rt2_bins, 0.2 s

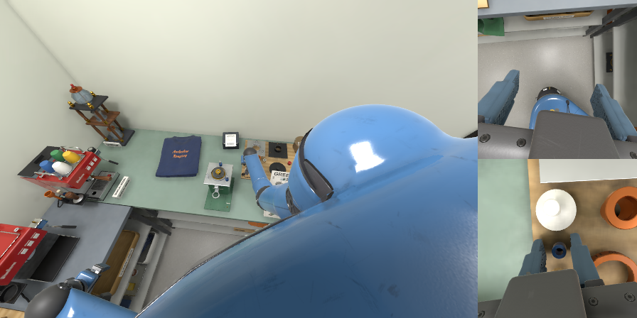R 523 -461 831, 28 -20 -94, -60 -80 0, 34. L 375 387 1025, 29 18 -94, 50 -86 -1, 94. Base. Head -38 55. Camera 87 -44 1741, 45 -35 -82, -62 -79 0

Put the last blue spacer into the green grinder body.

0 128 128 128 128 128 128 231 128 128 128 128 128 128 0 128 128 128 128 128
